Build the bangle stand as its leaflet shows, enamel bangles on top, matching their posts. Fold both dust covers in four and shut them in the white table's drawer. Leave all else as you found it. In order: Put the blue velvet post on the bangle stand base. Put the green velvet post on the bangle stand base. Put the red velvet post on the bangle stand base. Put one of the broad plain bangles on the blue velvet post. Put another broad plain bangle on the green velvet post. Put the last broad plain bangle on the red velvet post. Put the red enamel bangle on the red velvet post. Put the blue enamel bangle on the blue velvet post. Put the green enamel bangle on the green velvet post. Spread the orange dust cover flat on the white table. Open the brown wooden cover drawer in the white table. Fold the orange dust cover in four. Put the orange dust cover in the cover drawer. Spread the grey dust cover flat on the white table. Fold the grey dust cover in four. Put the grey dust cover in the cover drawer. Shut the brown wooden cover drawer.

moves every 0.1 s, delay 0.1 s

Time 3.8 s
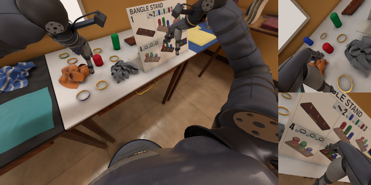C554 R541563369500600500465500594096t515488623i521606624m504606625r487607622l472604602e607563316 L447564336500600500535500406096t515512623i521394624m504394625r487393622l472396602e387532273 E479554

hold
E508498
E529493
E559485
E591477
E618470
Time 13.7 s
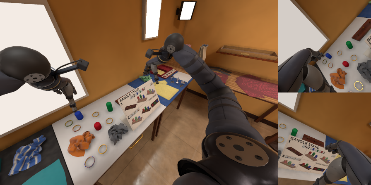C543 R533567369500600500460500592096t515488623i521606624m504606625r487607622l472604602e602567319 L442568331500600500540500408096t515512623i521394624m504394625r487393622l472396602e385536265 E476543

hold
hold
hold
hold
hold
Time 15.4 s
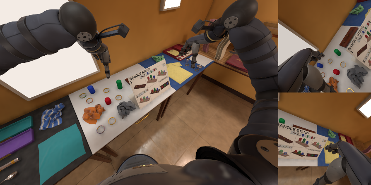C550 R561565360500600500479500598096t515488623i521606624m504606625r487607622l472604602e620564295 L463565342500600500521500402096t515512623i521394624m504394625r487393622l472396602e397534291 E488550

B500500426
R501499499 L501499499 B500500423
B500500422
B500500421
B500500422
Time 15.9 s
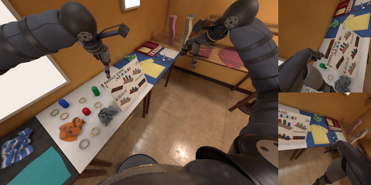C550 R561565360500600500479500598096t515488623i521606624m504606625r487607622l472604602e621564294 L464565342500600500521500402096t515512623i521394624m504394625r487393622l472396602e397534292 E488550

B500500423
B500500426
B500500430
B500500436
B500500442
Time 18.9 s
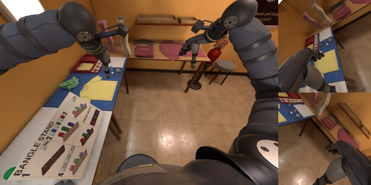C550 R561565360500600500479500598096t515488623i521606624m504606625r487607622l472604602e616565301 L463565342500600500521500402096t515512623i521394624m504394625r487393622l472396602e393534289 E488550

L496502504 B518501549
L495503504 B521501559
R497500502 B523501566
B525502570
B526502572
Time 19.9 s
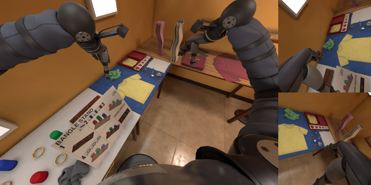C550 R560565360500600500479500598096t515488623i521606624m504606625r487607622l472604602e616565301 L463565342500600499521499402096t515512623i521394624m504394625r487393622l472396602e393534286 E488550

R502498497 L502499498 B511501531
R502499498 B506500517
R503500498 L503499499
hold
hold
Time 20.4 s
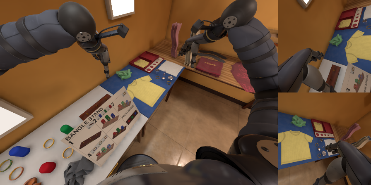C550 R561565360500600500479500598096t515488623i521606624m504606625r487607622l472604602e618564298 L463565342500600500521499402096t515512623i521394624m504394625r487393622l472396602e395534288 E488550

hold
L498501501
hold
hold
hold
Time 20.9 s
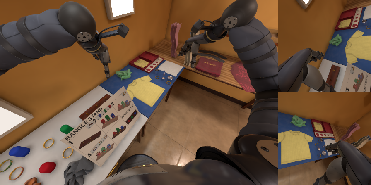C550 R561565360500600500479500598096t515488623i521606624m504606625r487607622l472604602e618565298 L463565342500600500521500402096t515512623i521394624m504394625r487393622l472396602e395534288 E488550

E502500
E515501
E542503
E575506
E606509
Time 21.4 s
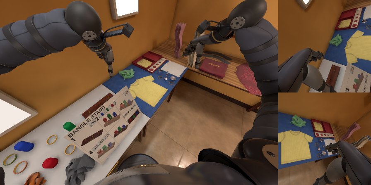C550 R574565353500600500489500599096t515488623i521606624m504606625r487607622l472604602e624564286 L475565345500600500511500401096t515512623i521394624m504394625r487393622l472396602e401534299 E494550

E627511
E636512
E630512
E610510
E578507
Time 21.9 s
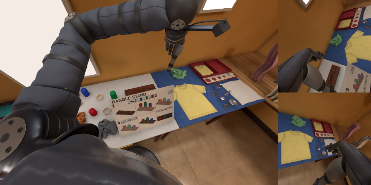C554 R634564280500600500555500584096t515488623i521606624m504606625r487607622l472604602e630563196 L552564336500600500446500416096t515512623i521394624m504394625r487393622l472396602e466533347 E533554

hold
hold
hold
hold
hold
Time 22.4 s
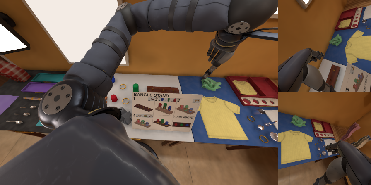C555 R641563252500600500571500571096t515488623i521606624m504606625r487607622l472604602e620563170 L572563323500600500429500429096t515512623i521394624m504394625r487393622l472396602e490532352 E545555

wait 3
Li501500500r500505501
Lm501500500r500528499l501515506
Li502500500m502500500r501560477l505546502
Lr502559452l507563478
Lr505534448l506547454
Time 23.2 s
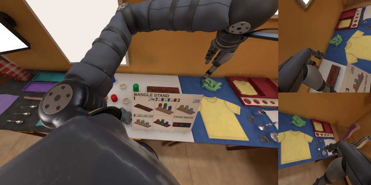C555 R641563252500600500571500571096t515488623i521606624m504606625r487607622l472604602e620563170 L572563323500600500429500429096t515512623i523395624m506394625r488452599l475443603e490532352 E545555

Ll504519457
Ll500500479
Lr500499497l500498495
L498502502t500494501i501508501m500507500l501499498
L494506508500499500500t500490501m500510500l501500498
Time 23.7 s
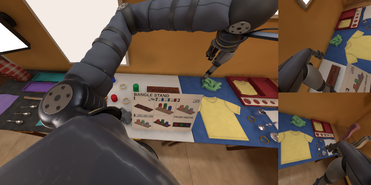C555 R641563252500600500571500571096t515488623i521606624m504606625r487607622l472604602e620563170 L572564324500600500429500429096t515511623i523397625m506395625r490460567l479461561e489532352 E545555

L490511514t500492501i500507501m500505500
L486516520500499500500t500497500i500501500
L482519524500498500500t500494501i500504500m500503500r500500499l500500499
L481519524500497500500t500499500i500501500m500502500r499500500
L481519524t500495500i500501500m500502500
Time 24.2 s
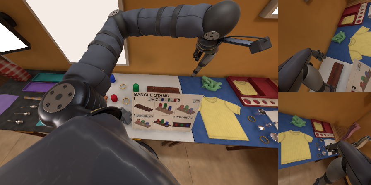C555 R641563252500600500571500571096t515488623i521606624m504606625r487607622l472604602e620563170 L564572335500600500432500427081t515500625i524405626m506403625r490459566l479461559e478539356 E545555

L481520523500498500500t500502500i500499500m500501500
L481520523500497500500t500502500e471509504
L480520523
L480519522500498500500
L479520521500498500500
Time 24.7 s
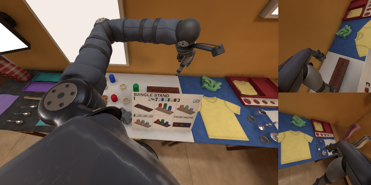C555 R641563252500600500571500571096t515488623i521606624m504606625r487607622l472604602e620563170 L553584348500600499435499424083t515502625i524404626m506404625r490460566l479461559e462546358 E545555

L479520521500498500500
L478521520500498500500
L478520520501497500500
L478520519501497500500
L477520519500498500500
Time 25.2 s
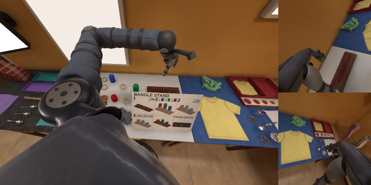C555 R641563252500600500571500571096t515488623i521606624m504606625r487607622l472604602e620563170 L541595359500600500439500421083t515502625i524404626m506404625r490460566l479461559e447552357 E545555

L477520519500498500500
L477521519500498500500
L477521518500498500500
L476520518500497500500e477500492
L476520518
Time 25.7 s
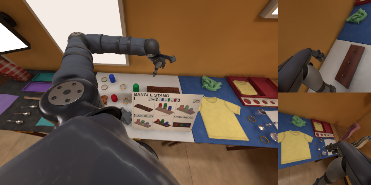C555 R641563252500600500571500571096t515488623i521606624m504606625r487607622l472604602e620563170 L528606369500600500442500418083t515502625i524404626m506404625r490460566l479461559e433554353 E545555

L477519517500498500500
L478518514500498500500
L481515512500498500500
L486511508
L492507505500499500500
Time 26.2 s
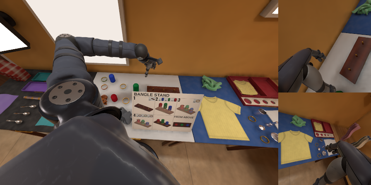C555 R641562252500600500571500571096t515488623i521606624m504606625r487607622l472604602e620563170 L518615377500600500445500417083t515502625i524404626m506404625r490460566l479461559e424555348 E545555

L496503503
L499501501
hold
hold
L492501503500499500500
L483503506500497500500
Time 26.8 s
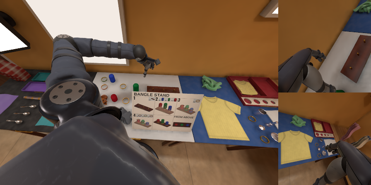C555 R641562252500600500571500571096t515488623i521606624m504606625r487607622l472604602e620563170 L515616378500600500446500416083t515502625i524404626m506404625r490460566l479461559e422555347 E545555

L473506510500496500500
L467507512501496500500
L464508513501495500500
L465508513500495500500
L465507513500495500500
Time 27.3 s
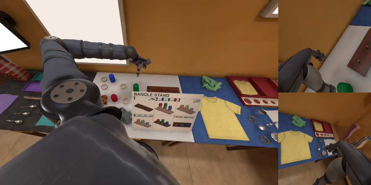C555 R641562252500600500571500571096t515488623i521606624m504606625r487607622l472604602e620563170 L500620384500600501452500412083t515502625i524404626m506404625r490460566l479461559e411553340 E545555

L465507513500495500500
L465508514500494500500
L464508514500494500500
L465507513500495500500
L465507513500495500500
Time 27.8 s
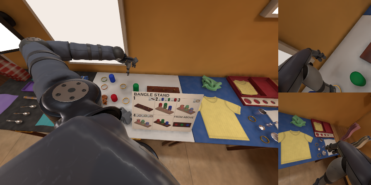C555 R641562252500600500571500571096t515488623i521606624m504606625r487607622l472604602e620563170 L480624392500600500462500408083t515502625i524404626m506404625r490460566l479461559e402550331 E545555

L465508513500495500500
L465508513500495500500
L465507513500495500500
L466507513500495500500
L468507513500495500500
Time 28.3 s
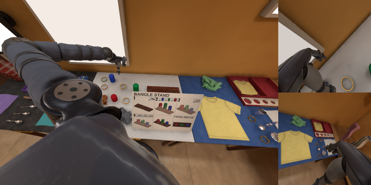C555 R641562252500600500571500571096t515488623i521606624m504606625r487607622l472604602e620563170 L460628399500600500471500404083t515502625i524404626m506404625r490460566l479461559e397547326 E545555

L472506511501496500500
L478504508501497500500
L485503505500498501500
hold
L499500501500499500500
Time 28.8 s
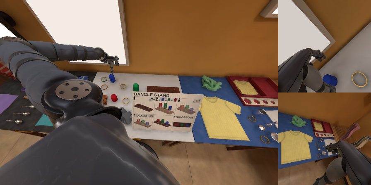C555 R641562252500600500571500571096t515488623i521606624m504606625r487607622l472604602e620563170 L448631404500600500477500403083t515502625i524404626m506404625r490460566l479461559e396546324 E545555

hold
hold
L496504502500501500500t500497500i500504500m500504500
L492509504500502500500t500495500i500502500m500503500
L489513506500503500500t501481501i499509501m500510500r500500498l500500498
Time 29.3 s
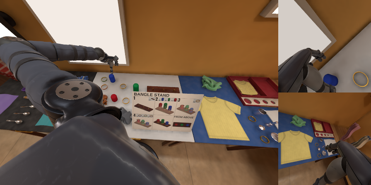C555 R641562252500600500571500571096t515488623i521606624m504606625r487607622l472604602e620563170 L447632405500600500476500403079t515500625i524406626m506406625r490460566l479461559e397546325 E545555

L486516508500504500500t500497500i500502500m500502500r501500500l501500500
L485518509500504500500t500485499i500509500m500509499r500500498l500500499
L485518509500504500500t499508499i500497499m501497500r500500501l500500501
L485517509500504500500
L484516508500503500500
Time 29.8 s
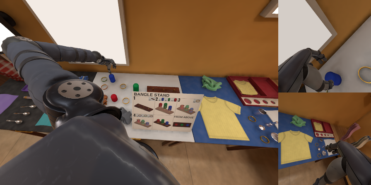C555 R641562252500600500571500571096t515488623i521606624m504606625r487607622l472604602e620563170 L439641409500600500469500405063t515490625i523412626m506412625r490460565l478461559e400548329 E545555

L486515507500503500500m500498500
L487514507500503500500
L491511506500503500500
L494506504
L497503502
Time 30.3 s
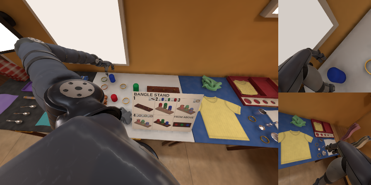C555 R641562252500600500571500571096t515488623i521606624m504606625r487607622l472604602e620563170 L433649413500600500464500407074t515498624i523408625m507409625r490460566l478461559e403551332 E545555

hold
hold
hold
R500505500 L500505500
R500513500e499510498 L500513500e500512500
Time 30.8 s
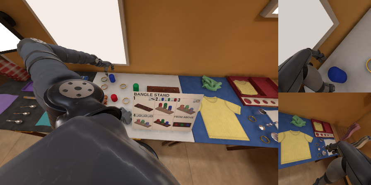C555 R641564252500600500571500571096t515488623i521606624m504606625r487607622l472604602e620563170 L432651413500600500464500407074t515498624i523408625m507409625r490460566l478461559e403551333 E545555

R500521500e500520499 L500520500e499521499
R500525500e500524499 L500524500e500524500
R500525500e499523499 L499525500e501523501
R500522500e499521499 L500523500e501522501
R500516500e500518501 L500516500e499518499
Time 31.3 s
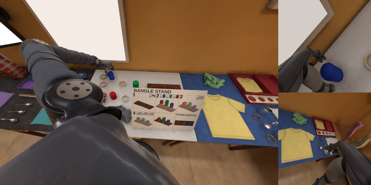C555 R641565252500600500571500571096t515488623i521606624m504606625r487607622l472604602e620564169 L432652413500600500464500407074t515498624i523408625m507409625r490460566l478461559e404552333 E545555

R500509499e501513503 L500508500e497512497
hold
hold
hold
hold
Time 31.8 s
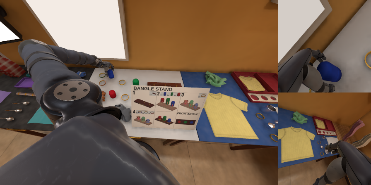C555 R641564252500600500571500571096t515488623i521606624m504606625r487607622l472604602e620564170 L432650413500600500464500407074t515498624i523408625m507409625r490460566l478461559e403552332 E545555

Lt500499500i500503500m500502500
R500500500 Lt500490500i500511500m500510500
Lt500488500i500513500m500512500
Lt500489500i500513500m500512500
Lt500490500i500512500m500512500
Lt500501500i501500500m500504500
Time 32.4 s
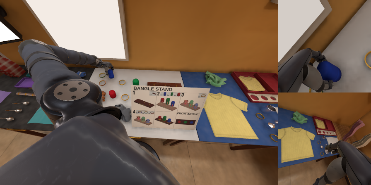C555 R641564252500600500571500571096t515488623i521606624m504606625r487607622l472604602e620564170 L432650413500600500464500407047t515486625i523424625m507424625r490460566l478461559e403552333 E545555

Lt501488498i500504499m500504498r500500499l501500499
Lt503471493i499512497m499509496r500500497l501500497
Lt504459486i498520495m499517493
R500500500 Lt504462487m499517494r500500497
Lt504459486i497525494m500522493r500500497l501500498
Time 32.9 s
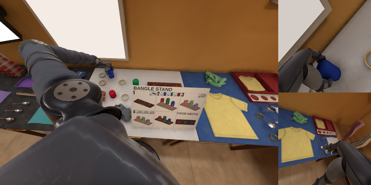C555 R641564252500600500571500571096t515488623i521606624m504606625r487607622l472604602e620563170 L432651413500600500464500407042t515481624i524424625m506425624r490460563l479461557e403552333 E545555

Li497526494l501499498
Lr500500497l500499498
Li498524494m499520493r500500497l500500498
Lt504462487i498522494m499518494l500500498
Lt504464489i498520495m499517495r500499497l500499498
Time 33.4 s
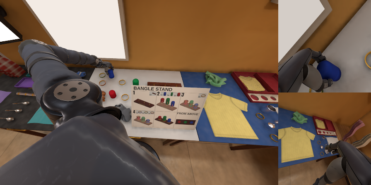C555 R641564252500600500571500571096t515488623i521606624m504606625r487607622l472604602e620564170 L432650413500600500464500407042t514483624i524425625m506427625r490460559l479460553e403552332 E545555

Lt503467490i498519495m499515495l500499498
Lt503468491i498518496
Lt503469491m500514495r500499499l500499499
Lt503470492
Lr500498499
Lt503468491m499515495
L500494500500501500500
L500485500t504466490i497519495
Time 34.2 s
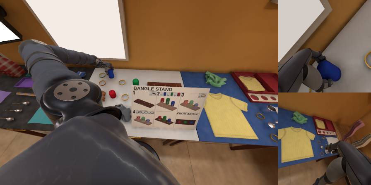C555 R641564252500600500571500571096t515488623i521606624m504606625r487607622l472604602e620564170 L432650413500600500464500407042t514483624i524425625m506427625r490457556l478458551e403552332 E545555

L501475499500502500500
L503467499500503500500t504465490m500516495
L510466497500504500500t504465489i498520495
L519471494500504500500
L526476493500503500500
